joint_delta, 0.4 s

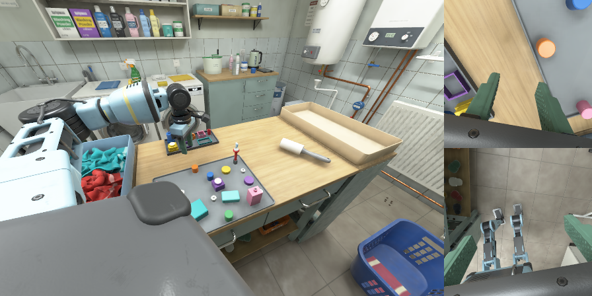R joints 142 41 -71 109 -58 115 -102, 388 -191 343, 0 0 -100, 0 -100 0, 110. L joints 105 89 -74 108 91 -94 -38, 400 513 98, 0 0 -100, -84 -54 0, 46. Torso joints 395. Base. Head 47 38. Camera 177 63 471, 53 58 -62, 73 -68 0

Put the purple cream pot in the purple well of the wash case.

R500500500501500499500500 L529409457619496507408500 B500500500
